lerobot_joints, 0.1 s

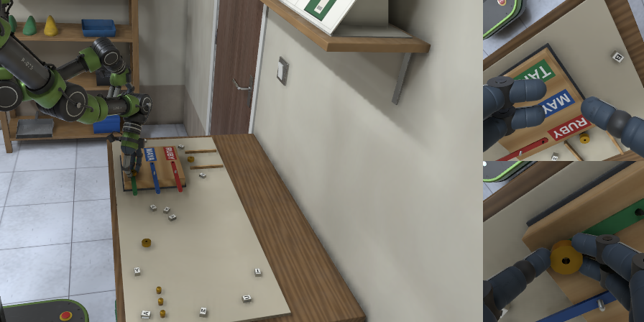R joints -48 33 42 -12 -113 -17, 427 129 76, 1 0 -100, 44 90 0, 18, tips 0 -18 144, 12 15 145, -12 19 146. L joints 18 -11 124 -21 -78 -147, 413 365 216, 3 -1 -100, 61 79 1, 26, tips 0 22 129, 12 -21 131, -12 -21 131. Torso joints 838. Base. Camera 344 -1264 957, 28 82 -51, 96 -27 10
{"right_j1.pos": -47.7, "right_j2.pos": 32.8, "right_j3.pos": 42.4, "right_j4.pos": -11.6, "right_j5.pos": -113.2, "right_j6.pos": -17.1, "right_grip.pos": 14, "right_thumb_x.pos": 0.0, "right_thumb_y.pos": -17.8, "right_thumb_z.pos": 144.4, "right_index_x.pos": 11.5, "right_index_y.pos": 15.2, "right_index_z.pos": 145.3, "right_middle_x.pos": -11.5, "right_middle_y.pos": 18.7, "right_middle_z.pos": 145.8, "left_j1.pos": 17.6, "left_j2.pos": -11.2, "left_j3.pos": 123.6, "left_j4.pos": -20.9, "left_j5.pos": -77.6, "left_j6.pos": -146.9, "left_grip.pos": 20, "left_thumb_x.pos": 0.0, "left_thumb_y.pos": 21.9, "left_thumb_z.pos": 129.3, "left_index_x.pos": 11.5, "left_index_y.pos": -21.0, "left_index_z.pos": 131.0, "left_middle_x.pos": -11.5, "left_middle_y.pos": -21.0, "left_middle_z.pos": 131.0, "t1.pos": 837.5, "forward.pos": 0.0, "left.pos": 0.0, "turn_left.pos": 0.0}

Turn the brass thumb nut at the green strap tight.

{"right_j1.pos": -43.6, "right_j2.pos": 34.1, "right_j3.pos": 40.2, "right_j4.pos": 8.8, "right_j5.pos": -113.0, "right_j6.pos": 13.1, "right_grip.pos": 2, "right_thumb_x.pos": 0.0, "right_thumb_y.pos": -7.9, "right_thumb_z.pos": 141.2, "right_index_x.pos": 11.5, "right_index_y.pos": 10.7, "right_index_z.pos": 144.0, "right_middle_x.pos": -11.5, "right_middle_y.pos": 11.3, "right_middle_z.pos": 143.6, "left_j1.pos": 17.6, "left_j2.pos": -11.1, "left_j3.pos": 123.6, "left_j4.pos": -20.9, "left_j5.pos": -77.6, "left_j6.pos": -146.9, "left_grip.pos": 21, "left_thumb_x.pos": 0.0, "left_thumb_y.pos": 22.6, "left_thumb_z.pos": 129.5, "left_index_x.pos": 11.5, "left_index_y.pos": -21.1, "left_index_z.pos": 130.9, "left_middle_x.pos": -11.5, "left_middle_y.pos": -21.1, "left_middle_z.pos": 130.9, "t1.pos": 837.5, "forward.pos": 0.1, "left.pos": 0.1, "turn_left.pos": 0.0}
